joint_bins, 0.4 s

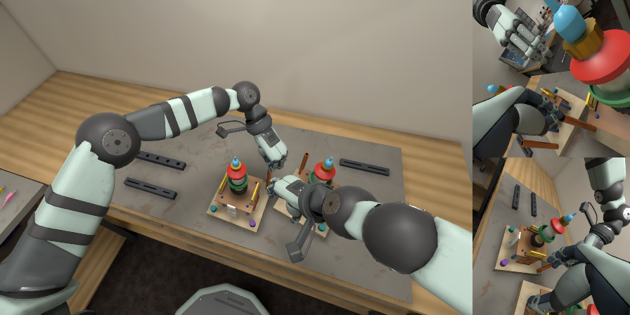R joints 141 46 58 131 41 -8 -50, 412 -96 204, 0 1 -100, 65 76 0, 59, tips 12 4 104, 20 75 105, 5 75 105, -8 34 56. L joints 114 0 34 56 -23 -69 -82, 531 -40 158, 0 -5 -100, 50 86 -4, 0, tips 13 -45 100, 20 -44 105, 4 -36 99, -8 -34 56. Torso joints 680. Base. Camera 219 -87 675, 50 23 -83, 32 -94 -7

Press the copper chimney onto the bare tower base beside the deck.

128 128 128 127 128 128 128 187 128 128 128 128 128 128 128 128 128 128 128 128 126 127 128 126 128 128 127 6 128 128 128 128 128 128 128 128 128 128 128 128 128 128 128 128
